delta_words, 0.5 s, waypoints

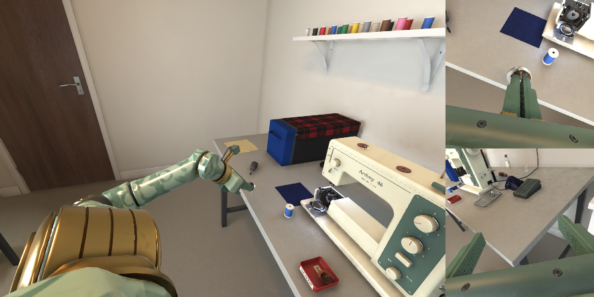R 378 397 -404, 45 26 85, 88 0 -47, 106. L 88 436 555, 68 66 34, 45 -1 -89, 3. Base. Head 63 27. Camera 554, 0 46 89, 100 0 0

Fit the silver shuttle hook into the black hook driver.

R right 0 L right 197 down 17 near 28 tipaway 10 cw 12 tipright 18 close 3 B500500500
